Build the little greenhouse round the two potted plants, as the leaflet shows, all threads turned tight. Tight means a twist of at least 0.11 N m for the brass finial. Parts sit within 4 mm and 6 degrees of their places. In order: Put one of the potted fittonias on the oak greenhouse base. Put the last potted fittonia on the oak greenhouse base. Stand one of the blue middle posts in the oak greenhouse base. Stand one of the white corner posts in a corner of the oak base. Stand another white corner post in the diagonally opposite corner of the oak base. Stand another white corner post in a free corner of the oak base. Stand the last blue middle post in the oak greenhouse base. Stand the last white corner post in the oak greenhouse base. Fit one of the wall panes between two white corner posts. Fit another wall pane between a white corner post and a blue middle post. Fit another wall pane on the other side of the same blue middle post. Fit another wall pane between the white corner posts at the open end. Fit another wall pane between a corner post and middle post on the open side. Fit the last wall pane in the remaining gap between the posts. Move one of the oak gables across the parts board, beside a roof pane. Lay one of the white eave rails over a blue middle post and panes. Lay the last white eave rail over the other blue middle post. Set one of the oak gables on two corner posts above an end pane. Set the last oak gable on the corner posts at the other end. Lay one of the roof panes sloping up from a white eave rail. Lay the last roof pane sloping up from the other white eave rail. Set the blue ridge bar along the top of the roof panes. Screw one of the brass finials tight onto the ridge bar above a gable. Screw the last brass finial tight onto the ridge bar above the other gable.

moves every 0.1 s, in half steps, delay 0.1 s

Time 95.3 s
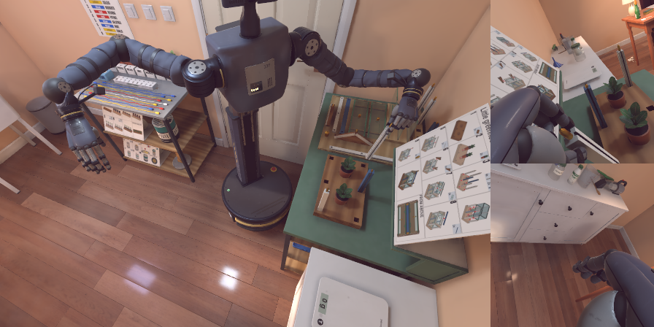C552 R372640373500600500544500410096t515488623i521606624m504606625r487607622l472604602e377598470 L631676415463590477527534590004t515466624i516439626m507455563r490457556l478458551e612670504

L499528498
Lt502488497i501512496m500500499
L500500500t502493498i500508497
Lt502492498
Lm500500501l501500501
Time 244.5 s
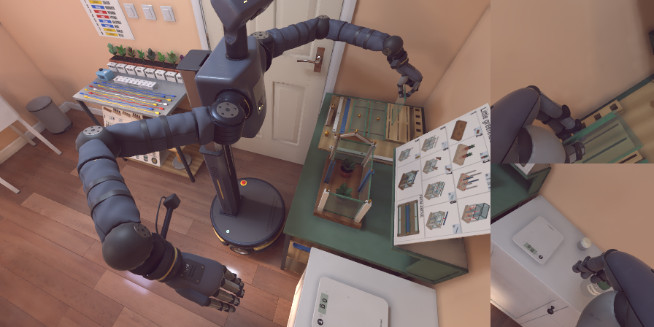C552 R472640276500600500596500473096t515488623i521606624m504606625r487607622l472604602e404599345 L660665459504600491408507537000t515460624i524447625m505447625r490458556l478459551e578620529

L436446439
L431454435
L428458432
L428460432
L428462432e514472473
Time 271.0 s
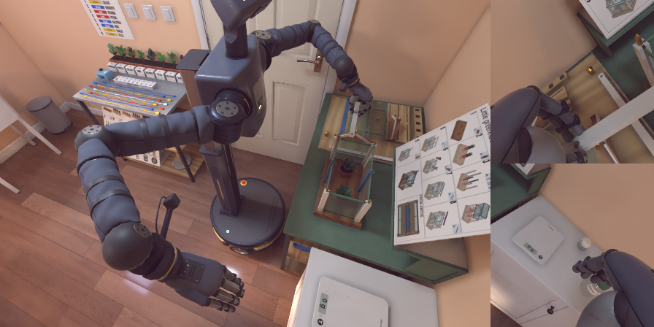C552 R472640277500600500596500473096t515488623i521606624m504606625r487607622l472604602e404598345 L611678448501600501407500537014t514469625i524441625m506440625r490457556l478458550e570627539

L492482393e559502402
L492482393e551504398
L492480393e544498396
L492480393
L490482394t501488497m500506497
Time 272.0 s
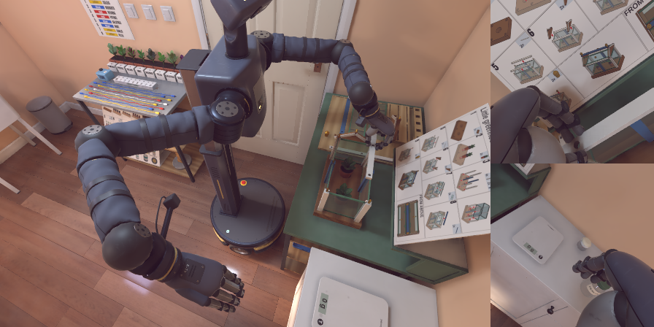C552 R472640276500600500596500473096t515488623i521606624m504606625r487607622l472604602e404598345 L607668390501600502407500538014t514469625i524441625m506441625r490457556l478458550e590626483

L494520414
L496532449
L499538483
L501526502
hold
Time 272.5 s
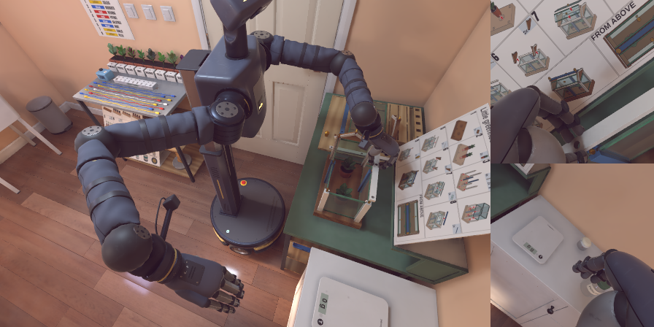C552 R472640276500600500596500473096t515488623i521606624m504606625r487607622l472604602e404598345 L606675375501600502407500537014t514469625i524441625m506441625r490457556l478458550e587628465

hold
hold
hold
hold
hold
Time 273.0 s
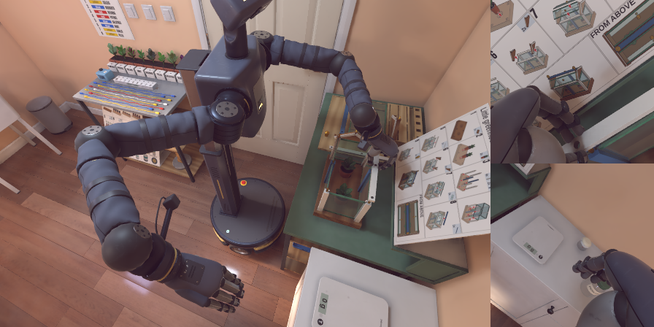C552 R472640276500600500596500473096t515488623i521606624m504606625r487607622l472604602e404598345 L606675375501600502407501537014t514469625i524441625m506441625r490457556l478458550e587628465

L503500503
hold
hold
hold
L500506500501498504500
L502512499
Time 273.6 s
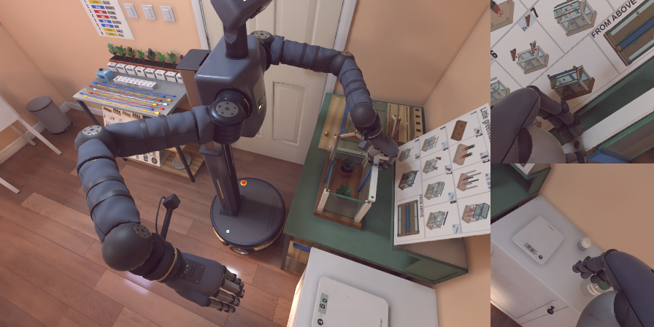C552 R472640276500600500596500473096t515488623i521606624m504606625r487607622l472604602e404598345 L606675375501600502407501537014t514469625i524441625m506441625r490457556l478458550e587629465

L500514500501498504500
L500516500
L500518500
L500520500
L498520501
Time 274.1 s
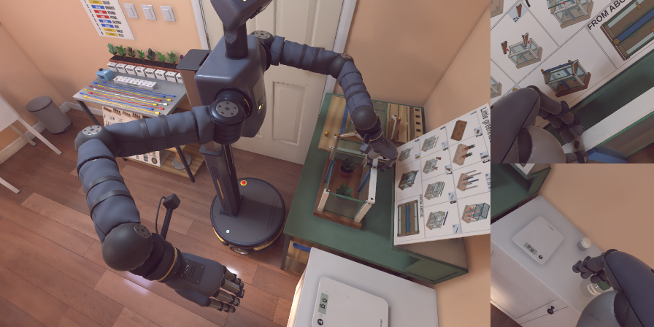C552 R472640276500600500596500473096t515488623i521606624m504606625r487607622l472604602e404598345 L606679375498600502407498536014t514469625i524441625m506441625r490457556l478458550e586631465

L500520500
L500512500
hold
hold
hold
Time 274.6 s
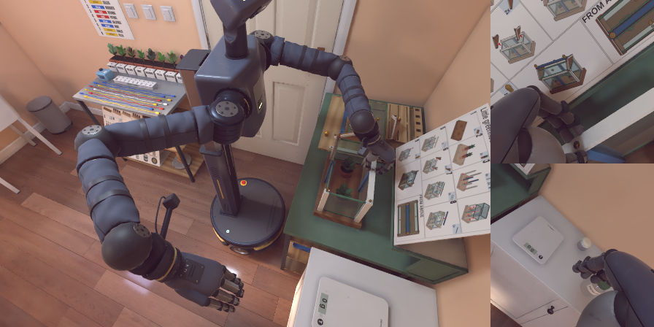C552 R472640277500600500596500473096t515488623i521606624m504606625r487607622l472604602e404598345 L606682375499600502407498536014t514469625i524441625m506441624r490457556l478458550e586633465

Lt501491498i499504499m500504499
Lt500497500i500501500m500501500
Lt500501500i500499500m500499500
Lt500502500i500498500m500498500
Lt500503500i500496500m500497500
Lt500504500i500495500m500496500
Lt501502499i500495500m500495500r500502504l500502504
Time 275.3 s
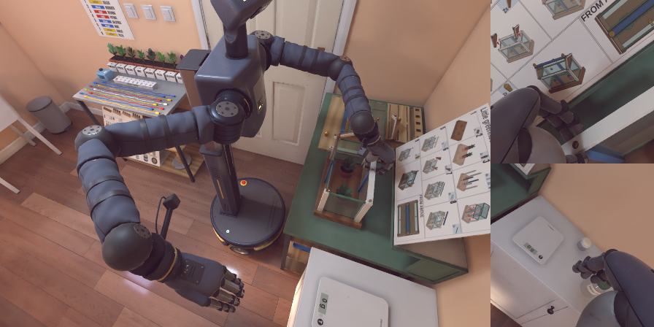C552 R472640276500600500596500473096t515488623i521606624m504606625r487607622l472604602e404598345 L606683375498600502407498536018t514472625i524439625m506439625r490457556l478458550e586633465

Lr500501504l500501503
Lr500502507l501502506
Lt500499500m500499501l500501503
L500496500t500499500r500500504
L501478502r500500502l500500502
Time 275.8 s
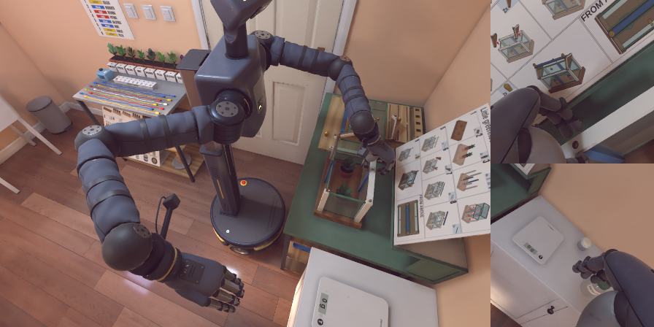C552 R472640276500600500596500473096t515488623i521606624m504606625r487607622l472604602e404598345 L606683375498600502407498536025t515474624i524434625m506434625r490459562l479460556e586633465

L502460506500504500500r500500502e507474512
L510452531500516500500e515470540
L519456557500528500500r500500502l500500502e518476576
L526470572499536498500e516484598
L526486575498538501500
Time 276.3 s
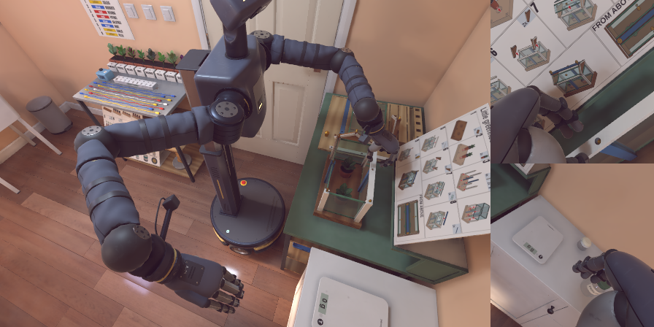C552 R472640276500600500596500473096t515488623i521606624m504606625r487607622l472604602e404598345 L608674381499600503411498546025t515473624i524434625m506433626r490459565l478460558e589628473

L525494571498538501500l501500501
L522496565500538500500
L520500562500538500500
L520500562498536501500
L521502560498536501500
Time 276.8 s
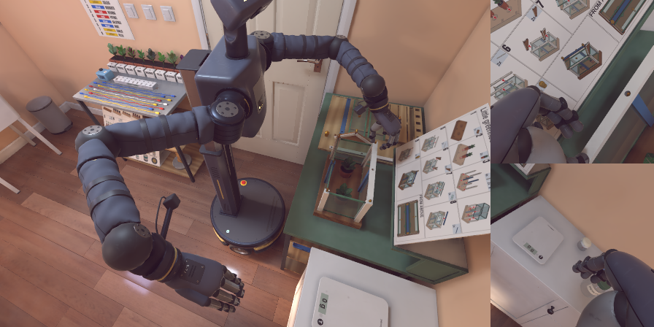C552 R472640276500600500596500473096t515488623i521606624m504606625r487607622l472604602e404599345 L615672399500600502433499574025t515473624i524434625m506433626r490459566l479461560e589627497

L520502559500538500500
L520506556500538500500e487498547
L519514554498538501500e486502543
L518524553498538501500
L515534550500538500500
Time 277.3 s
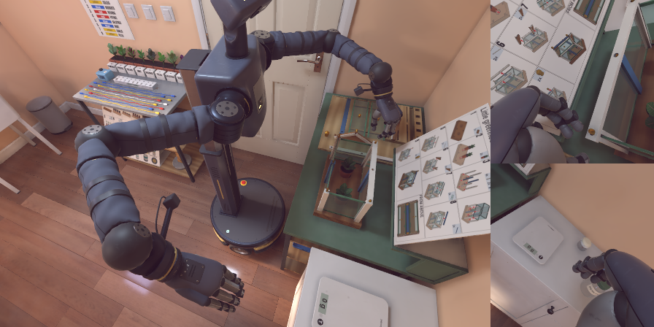C552 R472640276500600500596500473096t515488623i521606624m504606625r487607622l472604602e404598345 L620673415500600501462499593025t515473624i524434625m506433626r490459566l479461560e585627512

L514542543500538500500
L512550534500538500500
L510556528500538500500
L506560523500540500500
L505566519500540500500
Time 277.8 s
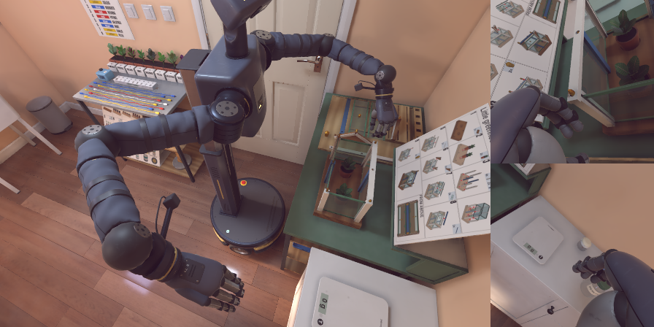C552 R472640277500600500596500473096t515488623i521606624m504606625r487607622l472604602e404598345 L624685426500600500497500600025t515473624i524434625m506433626r490459566l479461560e583635516

L504574515500538500500
L503578510500536500500
L502580506500534500500e502530459
L501568504500524500500
L501550502500512500500
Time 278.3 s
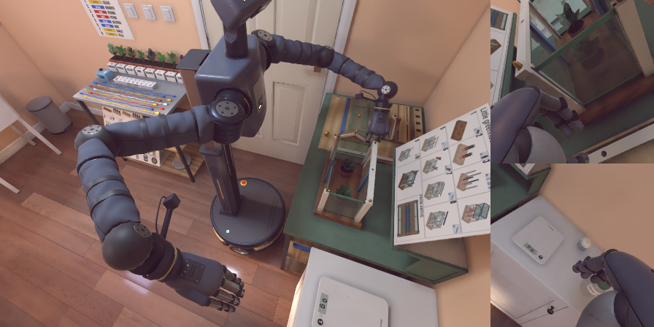C552 R472640277500600500596500473096t515488623i521606624m504606625r487607622l472604602e404598345 L625705429500600500531500595025t515473624i524434625m506433626r490459566l479461560e583644507

L500526500
L500508500502502499500
hold
hold
L500512500
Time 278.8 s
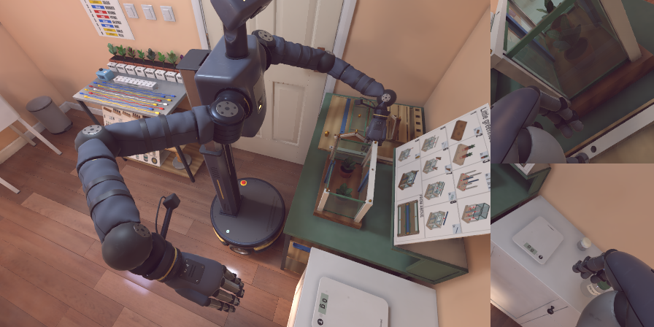C552 R472640277500600500596500473096t515488623i521606624m504606625r487607622l472604602e404598345 L625712429500600500536500593025t515473624i524434625m506433626r490459566l479461560e582647504

L500528500
L500544500
L500548500
L499542498
L500532500
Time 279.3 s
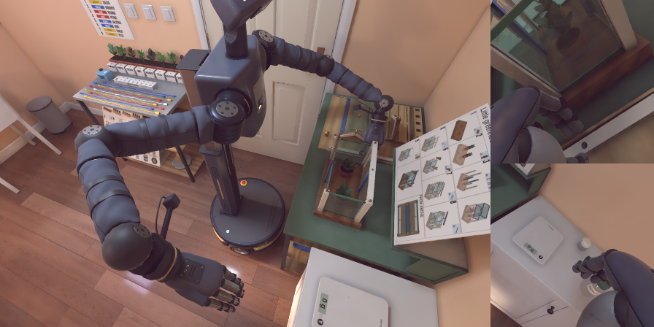C552 R472640276500600500596500473096t515488623i521606624m504606625r487607622l472604602e404598345 L625720429500600500536500593025t515473624i524434625m506433626r490459566l479461560e581651501

L500518500499500498500
Li499498500
Lt500495500i500503500m500504500
hold
Li500502501
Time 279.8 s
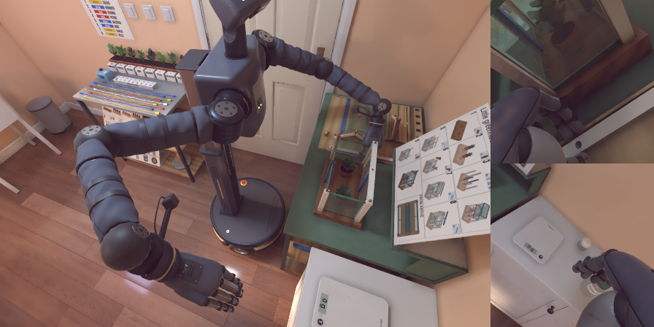C552 R472640277500600500596500473096t515488623i521606624m504606625r487607622l472604602e404598345 L625723429500600499536501593022t515472624i524435625m506435625r490459566l479461560e581653500

Lt500496500i499503501m500504501
Lt500501500i499504500m500504500
Li500505500m500502500
Li500506500m500499500
hold
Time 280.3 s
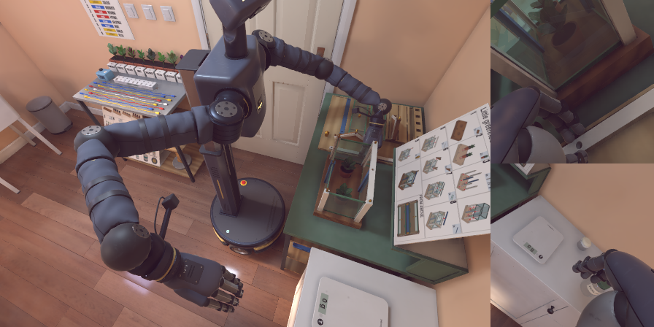C552 R472640276500600500596500473096t515488623i521606624m504606625r487607622l472604602e404598345 L625723428500600499536501593016t515470624i524438626m506440626r490459566l479461560e581653499

Li499507500m500499500
Li499508499
Li499510499
L502516512t501496499i499506498m500503499r500500499l500500499
Lt501491498i498507497m500505498r500500497l500500498
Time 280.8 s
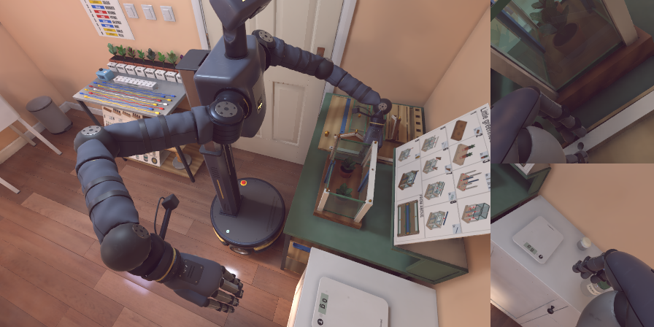C552 R472640276500600500596500473096t515488623i521606624m504606625r487607622l472604602e404598345 L625722428500600498536501593015t515471624i525442628m506439626r490459566l479461560e581653499

R504498502 Ll500500497
L499510508t501491498i499508496m500503499r500500497
L501502507i499508497r500500497l500500498
L502494506l500500498
L502488506r500499497l500499498
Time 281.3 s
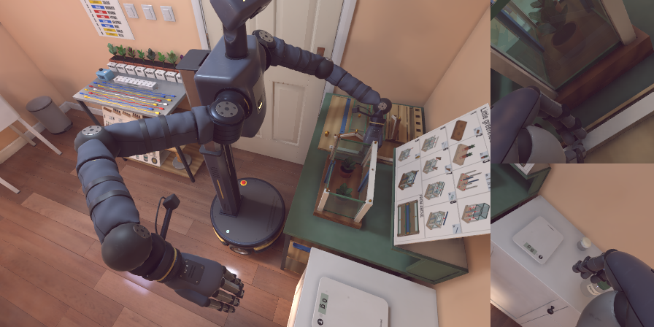C552 R472640276500600500596500473096t515488623i521606624m504606625r487607622l472604602e404598345 L625722429500600500536500593004t515464623i524446625m507444624r490459562l479460556e581652500

L500488503t501495499m500502500l500499498
Lt501495499i499504499m500502500r500499498l500499498
L500496500t501494498i499504498m499502499r499499498l500499498
Lt501494498i499505498r499499497l500499498
Ll500499498
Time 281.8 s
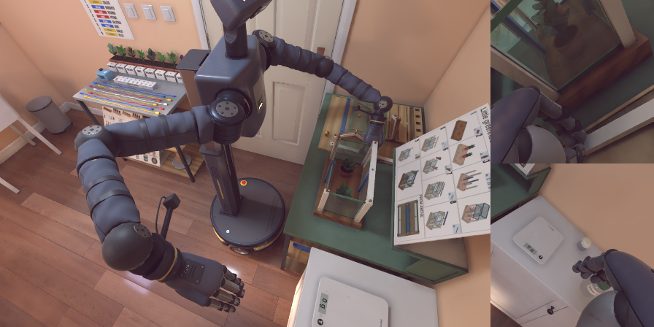C552 R472640276500600500596500473096t515488623i521606624m504606625r487607622l472604602e404598344 L625720429500600500536500593001t515463623i524447625m506446623r490458559l478459553e581651501

L500490500500498500500r500499498
L500470500500494500500e504482517
L499444498498488501500e504472530
L497420500497480500500r500500499l500500499e504466543
L497404500497474500500t500496499i499503499m500501500e501458551
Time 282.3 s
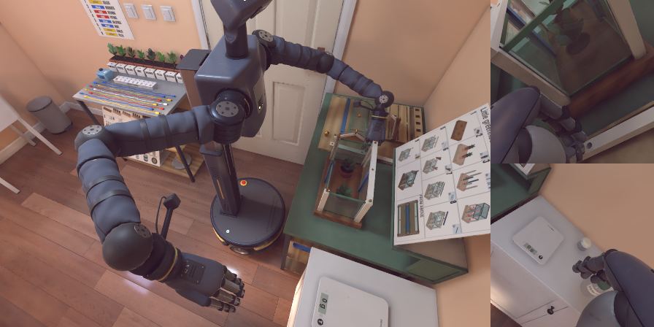C552 R472640276500600500596500473096t515488623i521606624m504606625r487607622l472604602e404598345 L625712429500600500530500595000t516459622i523450624m505447623r490457557l478458551e582648505

R498500501 L496398498497472500500e501452548
L495396497497468500500t499502502i500500501m501500502r500503510l501503509
L493396495499466498500m501500502
L491398492497464500500t500501502m501501502
L488400492497464500500t500498501m500503501
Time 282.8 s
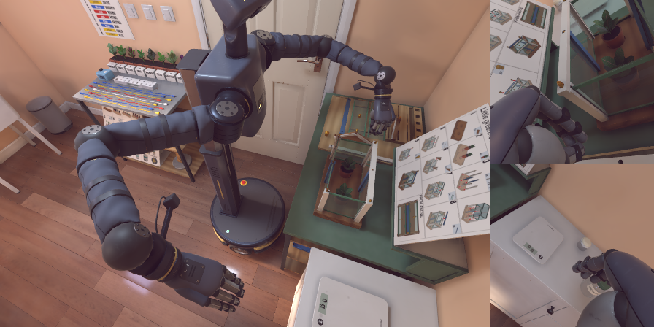C552 R472640277500600500596500473096t515488623i521606624m504606625r487607622l472604602e404598345 L624684428502600498501502600000t515461624i524450625m506447625r490460565l479461559e582636517

L488410492497466500500t500496500
L492446494500480500500t501498499i500501499m500501499e502466509
L497484497t501493498i499503499m500504498r500499499l500500499
Lt501496498i500502499m500503498r500500497l501500497
L500502500498500501500t501496499m500502499r500500497
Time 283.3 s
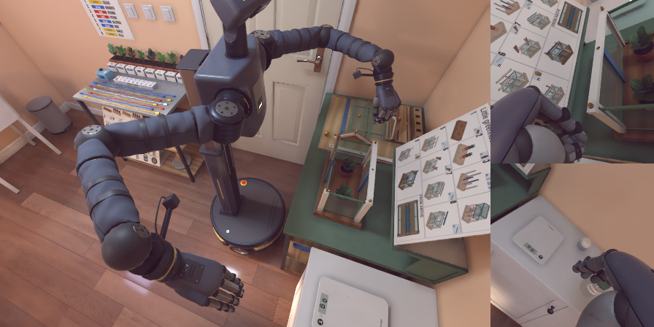C552 R472640276500600500596500473096t515488623i521606624m504606625r487607622l472604602e404598345 L621669426503600497482503598000t515459624i524450625m507449625r490460565l478461559e582627522

Lr500500497l501500497
Lr500499498l500499498
L500506500500502500500t500497499i499501500
L501526502500508500500t500503500i500495501m500495500r500500501l500500501
L503546503501516502500t500511501i500488501m500488501r500500502l500501502
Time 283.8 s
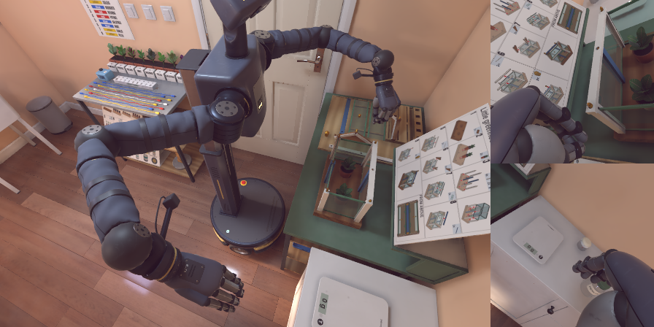C552 R472640277500600500596500473096t515488623i521606624m504606625r487607622l472604602e404598345 L621670426503600497483504599000t515459624i524449625m507449625r490459562l479460556e581627522

L505564506501526502500t500514501i501487501m500486501r500501503l500501503
L506574508503532500500t500511500i500487500m499488500r500500502
L505576506503536500500i500493500r500500502l500500502
L505572503501536502500i499497499r500500502
L504572505501536502500t500501500
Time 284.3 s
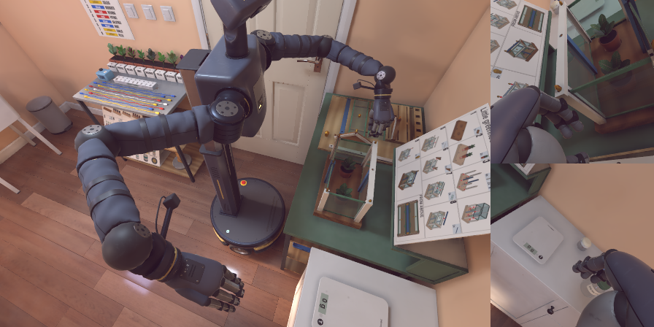C552 R472640277500600500596500473096t515488623i521606624m504606625r487607622l472604602e404598345 L623688428501600498510502599024t515472624i524433626m506433625r490460565l478461559e582636517

L505574506503536500500e505528459
L505578506503534500500e506524456
L504574505502530499500
L503562503502518499500
L501540502502508499500
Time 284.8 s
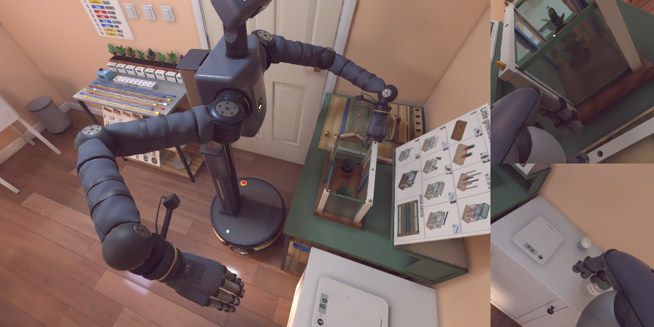C552 R472640276500600500596500473096t515488623i521606624m504606625r487607622l472604602e404598345 L624708429500600499539501592025t515473624i523434625m506433625r490460566l478461560e583644506

L500518503
hold
hold
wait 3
L500500497
hold
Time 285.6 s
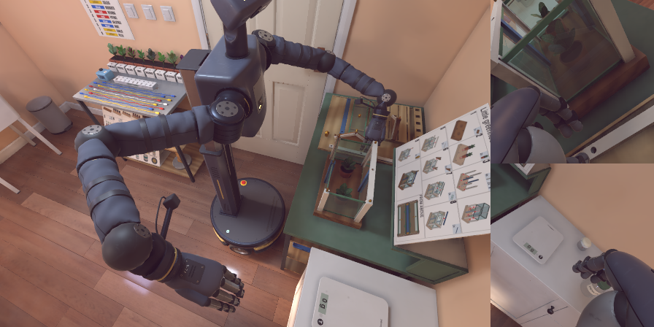C552 R472640276500600500596500473096t515488623i521606624m504606625r487607622l472604602e404598345 L624712430500600500541500591025t515473624i523434625m506433625r490460566l478461560e583646504

hold
hold
L501518502
L501538502
L500548503
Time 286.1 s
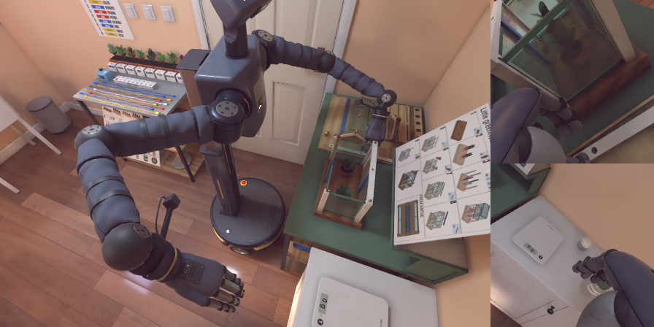C552 R472640276500600500596500473096t515488623i521606624m504606625r487607622l472604602e404598345 L624713429500600500541500591025t515473624i523434625m506433625r490460566l478461560e582647503

L500546503
L504532507
L506518513
L507510515
L506510513
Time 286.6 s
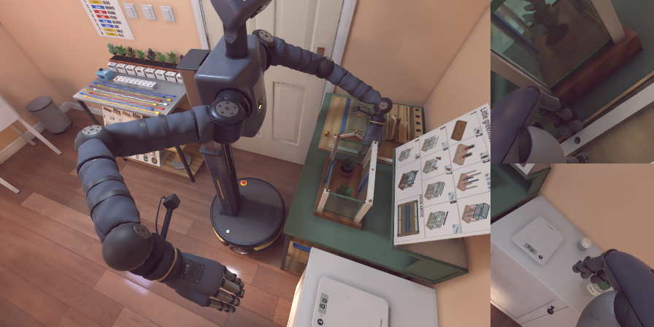C552 R472640276500600500596500473096t515488623i521606624m504606625r487607622l472604602e404598345 L625723431500600500541500591025t515473624i523433625m506433625r490460566l478461560e581652500

L504506507
hold
Lt500496500i500504500m500503500
Lt500495500m500504500
Li500505500m500504500
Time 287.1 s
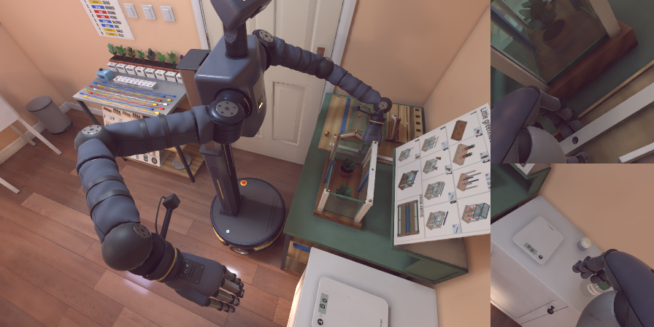C552 R472640276500600500596500473096t515488623i521606624m504606625r487607622l472604602e404598345 L626724433500600500541500591024t515473624i523434625m506433625r490460566l478461560e581652500

L500502500t500494500i500505500m500504500
Lt500494500i500505500m500504500
Lt500494499i500505500m500504500
Lt500498499i500500499m500505500
Lt500493498i500502499m500501499r500500499
